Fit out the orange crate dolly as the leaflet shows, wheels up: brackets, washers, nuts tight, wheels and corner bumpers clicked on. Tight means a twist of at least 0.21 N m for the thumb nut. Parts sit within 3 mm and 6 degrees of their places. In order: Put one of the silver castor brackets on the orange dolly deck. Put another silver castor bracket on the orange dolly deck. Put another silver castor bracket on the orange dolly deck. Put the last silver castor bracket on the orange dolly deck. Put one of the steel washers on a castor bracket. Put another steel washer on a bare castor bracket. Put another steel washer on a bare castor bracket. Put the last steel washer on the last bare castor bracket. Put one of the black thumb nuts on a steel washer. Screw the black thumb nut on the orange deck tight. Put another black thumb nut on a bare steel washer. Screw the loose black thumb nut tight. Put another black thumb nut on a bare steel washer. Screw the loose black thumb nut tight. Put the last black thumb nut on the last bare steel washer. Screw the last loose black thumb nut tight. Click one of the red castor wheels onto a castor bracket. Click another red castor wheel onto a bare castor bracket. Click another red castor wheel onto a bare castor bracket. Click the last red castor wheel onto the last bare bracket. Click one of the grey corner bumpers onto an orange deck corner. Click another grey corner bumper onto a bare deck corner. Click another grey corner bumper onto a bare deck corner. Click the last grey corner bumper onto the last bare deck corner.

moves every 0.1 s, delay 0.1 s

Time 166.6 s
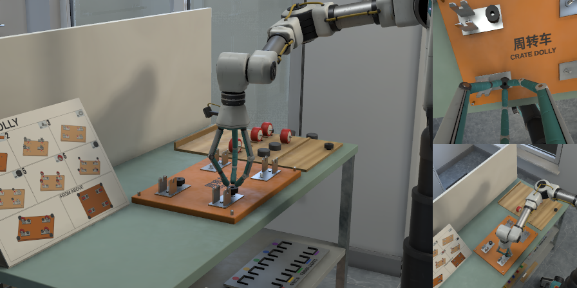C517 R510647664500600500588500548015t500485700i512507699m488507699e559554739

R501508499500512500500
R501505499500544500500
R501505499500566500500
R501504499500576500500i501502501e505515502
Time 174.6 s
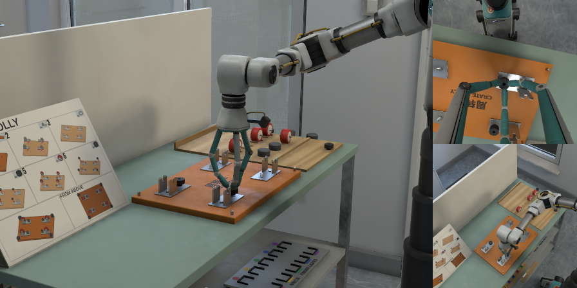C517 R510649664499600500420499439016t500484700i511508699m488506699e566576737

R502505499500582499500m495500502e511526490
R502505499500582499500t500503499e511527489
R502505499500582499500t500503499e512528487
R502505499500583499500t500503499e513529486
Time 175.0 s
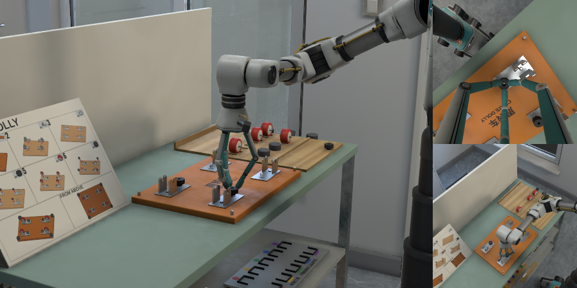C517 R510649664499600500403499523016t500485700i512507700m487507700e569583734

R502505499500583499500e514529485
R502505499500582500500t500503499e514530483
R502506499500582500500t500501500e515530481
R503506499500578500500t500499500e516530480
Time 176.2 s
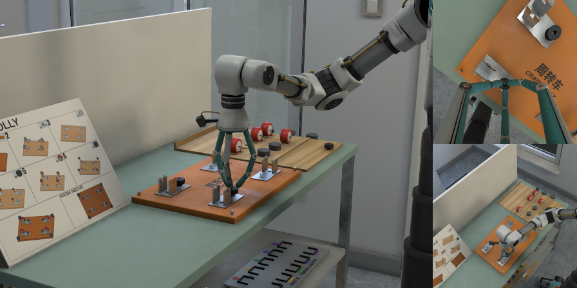C517 R510649665500600500527500596016t500486699i512507700m488508699e575599724

R502496498500497500500t500498501m496497502
R501495498500476500500
R501495499500453500500t500501500e490479519
R501496500500434500500m502501499e484464529
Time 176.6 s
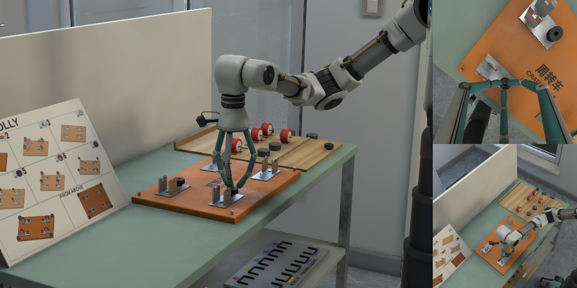C517 R511648664501600500521500598018t500484700i512507700m484505701e575598724

R501497500500425500500m504502499e484461529
R501498500500422500500m503502499
R501499499499421499500
R501499499499420499500
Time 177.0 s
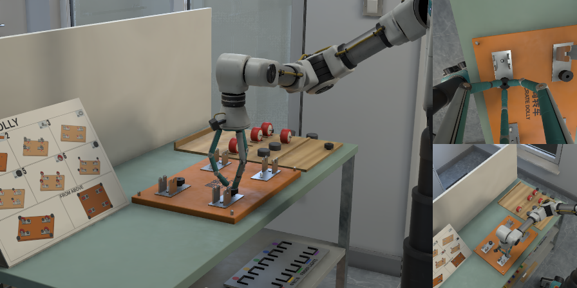C517 R510648664500600501448499585016t500486700i512507700m487507700e570587732

R501499499500420499500e491474513
R501499499500420500500
R501499499500420500500
R501499499500420500500
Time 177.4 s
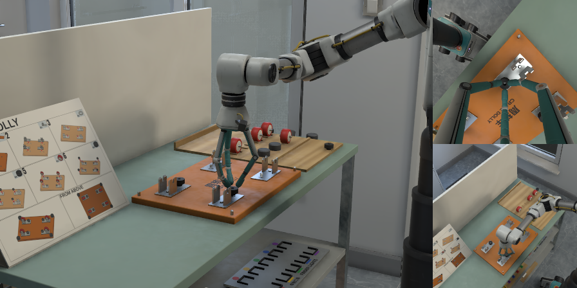C517 R510648664500600501401500514016t500486700i512507700m487507700e567579736

R501499499500419500500e493477508
R501499499500419500500e495483506
R500499499500420500500
R501499499500420500500
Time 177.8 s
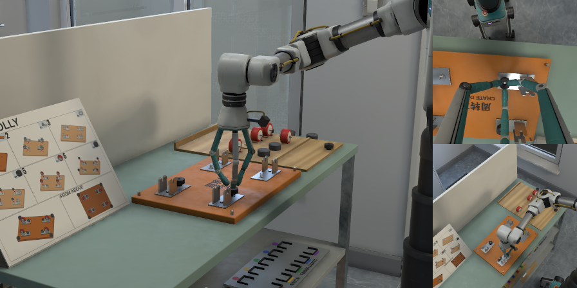C517 R510648664499600500426500432016t500486700i512507700m487507700e565572738

R501499499500420500500
R501499499500420500500
R501499499500420500500
R500499499501419500500
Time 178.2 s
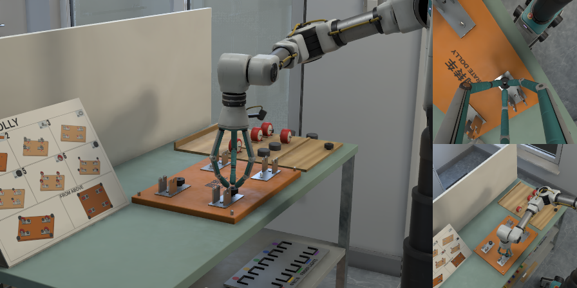C517 R511648664499600499505499400016t500486700i512507700m487507700e563568740

R500499499501419500500
R501499498500419500500e493480500
R501499499500420500500
R501498499500420500500
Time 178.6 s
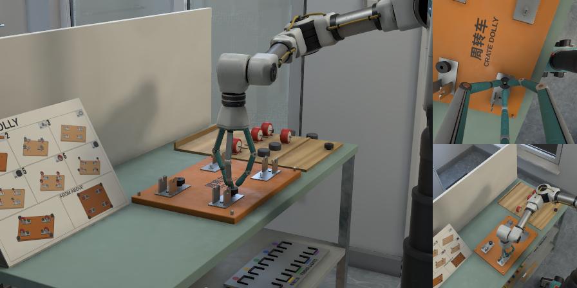C517 R510648664500600500581500441016t500486700i512507700m487507700e561562740

R501499499500420500500
R501499498500420500500
R500500499500424500500
R500504499500444500500
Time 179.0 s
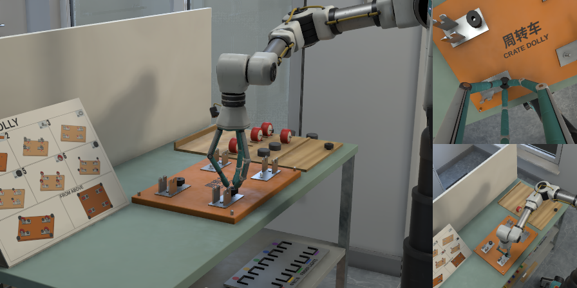C517 R511648664500600500597500525016t500486700i512507700m487507700e560557740

R501508499500472500500
R501508499500511500500e501505500
R501505499500544500500e503509501
R501505500500566500500e505514502
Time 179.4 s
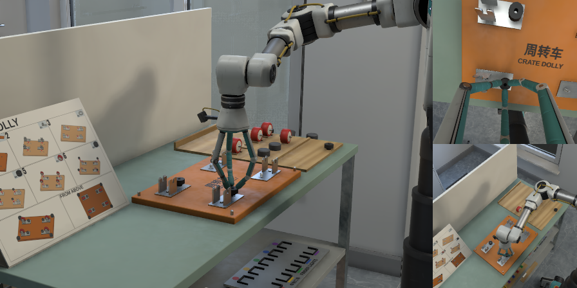C517 R510649664500600500578500562016t500486700i512507699m487508699e559556739

R501505500500576500500e506517502
R501505500500580500500i500502501m499498501
R501505499500581500500
R501505499500582500500
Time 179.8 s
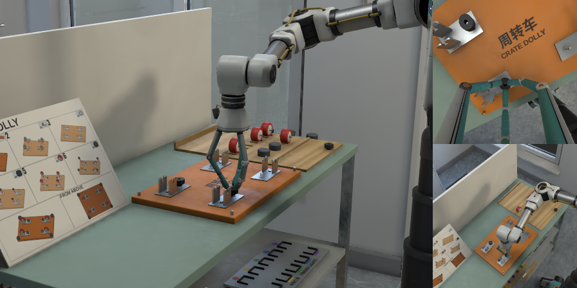C517 R510649664500600499600500493016t500486700i513506699m488508699e560559740

R501505499500582500500
R501505499500582499500i499503502m498498501e507520499
R501505499500582499500
R501505500501582499500i499505502
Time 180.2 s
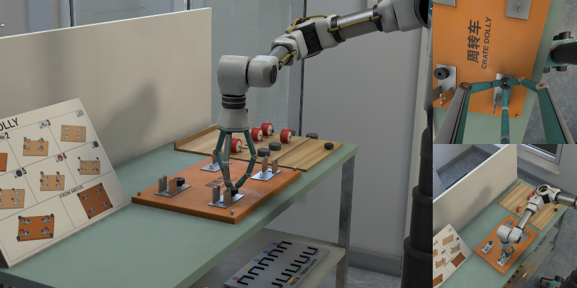C517 R510649664500600499558499418015t500486700i513505699m489507699e562566739

R501505499501582500500m498499501
R501505499501583500500e508521497
R501505499500583500500i500506502e507517498
R501505500500582500500e506516497
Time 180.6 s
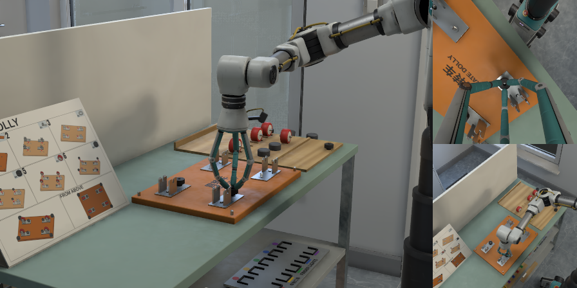C517 R510649664500600500473500404015t500485700i512505699m488506699e564571738

R501505500500582500500i501507502e508520496
R501506499500582499500i501508502e509523494
R502506499500582499500m499501501e510525492
R502506499500582499500e510526491
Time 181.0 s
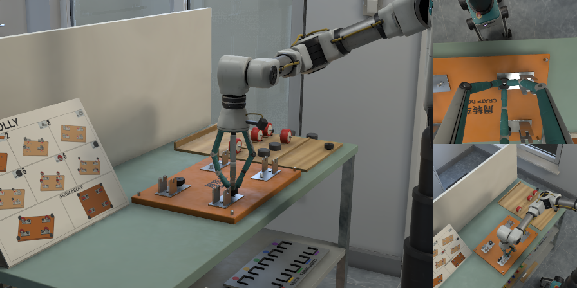C517 R510649664499600500408499460015t500485700i511506699m487506699e566577737

R502506499501582499500i503507501e511527490
R502506500500582499500e512528489
R502506500500583500500e513529487
R502505499500583500500i500496500e514529486
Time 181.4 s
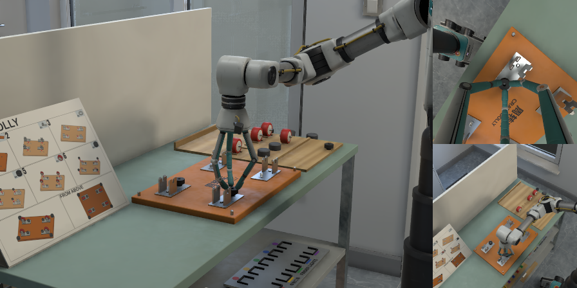C517 R510649664500600500411500545018t500485700i513513700m488508699e569584734

R502505498500582500500i499494499e514530484
R501505498500582500500e514530482
R501505499500578500500e515529481
R502505499500558500500t500500499m498498502e512522486
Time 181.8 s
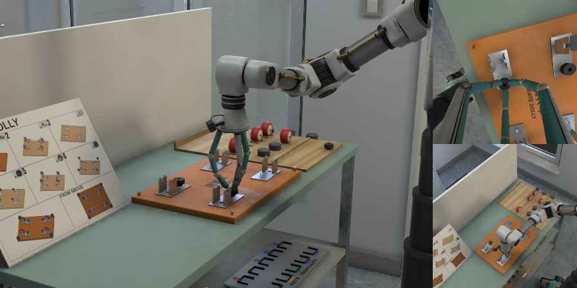C517 R510649664500600500479500598016t500486700i513508699m488509699e573593729

R502505499500534500500
Rm497497502
hold
hold
